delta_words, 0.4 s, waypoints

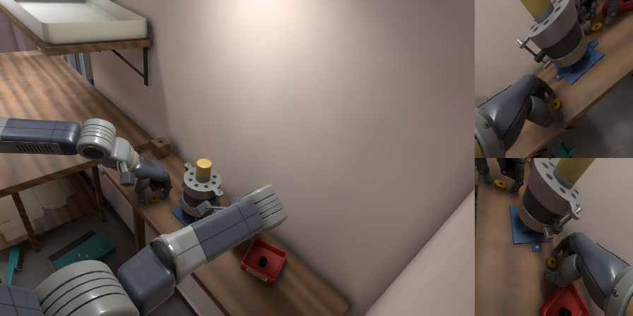R 80 570 468, 0 100 -1, -8 1 100, 22, tips 15 21 124, 15 72 125, 7 44 74, -10 40 66, -22 39 60. L -134 572 557, 0 100 1, -83 1 -56, 20, tips 15 -22 125, 15 -71 125, 6 -43 74, -10 -40 66, -21 -39 60. Base. Camera 587, 9 59 81, 99 -16 0

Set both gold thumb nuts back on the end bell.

R right 0 close 7t500504500i500496500m500500500r500500500l500500500 L right 0 close 9t500494500i500506500m500500499r500500500l500500500 B500500500
